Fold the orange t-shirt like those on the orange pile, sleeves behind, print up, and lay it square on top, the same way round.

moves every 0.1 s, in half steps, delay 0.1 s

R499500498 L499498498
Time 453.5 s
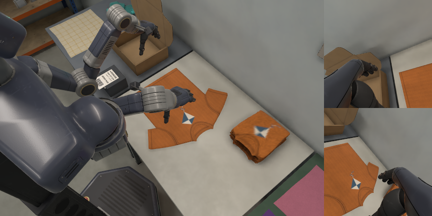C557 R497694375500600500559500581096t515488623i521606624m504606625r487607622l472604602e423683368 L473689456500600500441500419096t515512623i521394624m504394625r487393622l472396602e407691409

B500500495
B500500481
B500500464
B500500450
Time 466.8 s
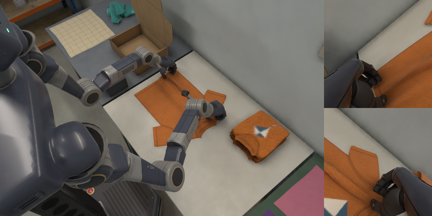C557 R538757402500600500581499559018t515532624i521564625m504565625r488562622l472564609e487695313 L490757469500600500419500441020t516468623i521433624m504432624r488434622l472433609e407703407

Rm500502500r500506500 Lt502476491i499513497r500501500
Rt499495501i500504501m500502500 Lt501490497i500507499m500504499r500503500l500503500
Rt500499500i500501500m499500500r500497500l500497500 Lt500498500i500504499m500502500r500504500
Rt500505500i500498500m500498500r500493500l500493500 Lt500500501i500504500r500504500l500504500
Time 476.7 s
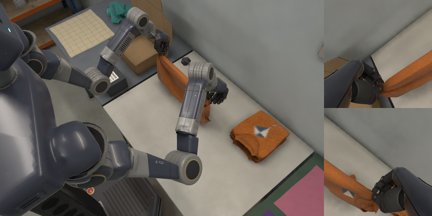C557 R530714396484598489579519558000t519546622i522559626m504553624r488550622l472551609e498686314 L481714463484598488421480442000t517453621i522440626m504447624r488449622l472447609e415697413

R468536476496500507500 L468536476497500505500
R468536476496500507500 L468536476497500505500
R469536477497500505500 L469536477497500505500
R470536476497500505500 L469536477497500505500
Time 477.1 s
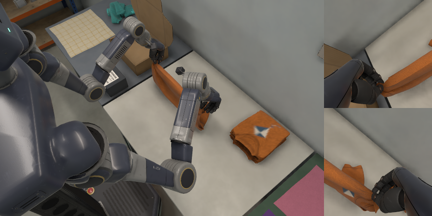C557 R523722391480597486579524557000t519545622i522559626m504553624r488550622l472551609e493691310 L474722458480597486422476443000t517453621i522440626m504447624r488449622l472447609e409702408

R469534477497500505500 L469536477497500505500
R469534477496500507500 L468536479496500507500
R469534477494500506500 L468534479496500507500
R471534479495500504500 L471534479495500504500
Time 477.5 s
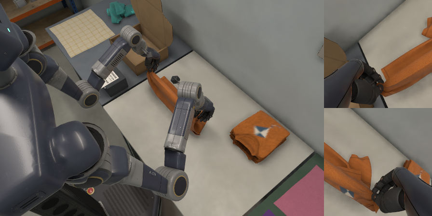C557 R517730386476596483577529556000t519545622i522559626m504553624r488550622l472551609e487696306 L467730454476596483423471443000t517453621i522440626m504447624r488449622l472447609e403705404

R471534479497500505500 L471534479495502504500
R471532479497500505500 L471532479497500505500
R471530479497500505500 L471530479497500505500
R473530480e479510484 L473530480497500505500
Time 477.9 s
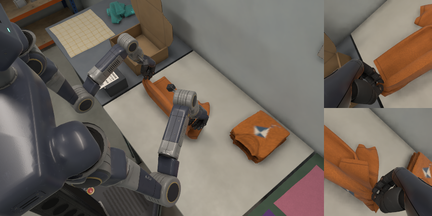C557 R510738381473594480576534555000t519545622i522559626m504553624r488550622l472551609e480700303 L461738449473594480424467444000t517452621i522440626m504447624r488449622l472447609e397707399

R473530480496500502500e478510486 L472528481498500503500
R474528481497500505500 L473528480498500503500
R474526481497500505500 L474528481497500505500
R474526481497500505500 L476526482497500505500
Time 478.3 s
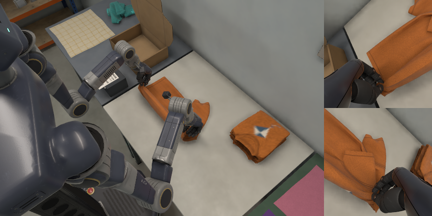C557 R504745377470593479575537554000t519546622i522559626m504553624r488550622l472551609e474703300 L455745445470593478425463445000t517452621i522440626m504447624r488449622l472447609e392708395

R475526483497500505500 L475524483497500505500
R476524482496500502500 L475522483498500503500
R478520483496500502500r500499500 L478522483498500503500
R477518485498498503500 L478520483498500503500
